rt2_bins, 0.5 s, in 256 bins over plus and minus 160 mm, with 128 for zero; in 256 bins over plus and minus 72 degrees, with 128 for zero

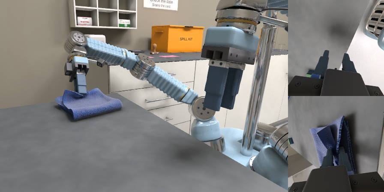R 618 -244 759, 14 69 -71, 10 -72 -68, 18. L 491 215 841, 14 1 -99, -98 -12 -14, 36. Camera 794 441 954, -51 -81 -28, -85 53 2

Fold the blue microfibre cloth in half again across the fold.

0 130 103 138 126 122 123 156 128 128 128 128 128 128 158
